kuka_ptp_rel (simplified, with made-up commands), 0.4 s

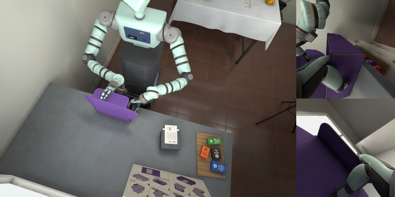R joints 66 27 -58 93 -35 -85 117, 656 -26 993, 99 -4 -16, 16 -1 99, 81, tips 12 -10 103, 18 92 103, 3 90 105. L joints 55 47 -36 99 84 -62 -38, 600 116 824, 57 -2 -82, 0 100 -3, 3, tips 6 -28 102, 16 -43 102, 1 -44 103. Torso joints 159. Base. Camera 991 272 1863, -44 -7 -90, -27 96 6

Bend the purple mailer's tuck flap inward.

R: PTP_REL {A1 1.96, A2 -3.51, A3 18.05, A4 16.87, A5 44.69, A6 -13.30, A7 -30.56}
R: SET_index({index_x 0.1, index_y -1.2, index_z -0.1})
L: PTP_REL {A1 0.00, A2 0.04, A3 0.01, A4 0.13, A5 -0.06, A6 -0.03, A7 0.13}
L: GRIP(0.0)
